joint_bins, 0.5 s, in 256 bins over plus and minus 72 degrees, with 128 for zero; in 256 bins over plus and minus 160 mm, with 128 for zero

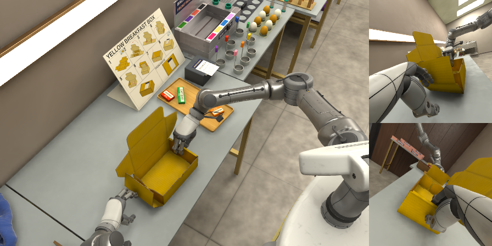R joints 53 53 -59 96 114 -49 -58, 609 -122 851, 0 27 -96, 0 96 27, 5, tips 18 44 131, 25 64 135, 7 65 135, -11 46 60. L joints 28 64 -45 113 107 -23 -25, 572 183 867, 4 -58 -82, -63 62 -47, 55, tips 13 -15 134, 27 -86 135, 7 -86 135, -11 -43 72. Torso joints 721. Base. Camera 108 433 1969, 41 -47 -78, -75 -66 0

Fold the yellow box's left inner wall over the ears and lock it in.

128 128 128 128 128 128 128 0 128 129 128 128 128 128 128 128 128 128 128 128 121 110 151 110 152 99 85 141 128 128 128 127 128 128 128 128 128 128 128 128 128 128 128 128
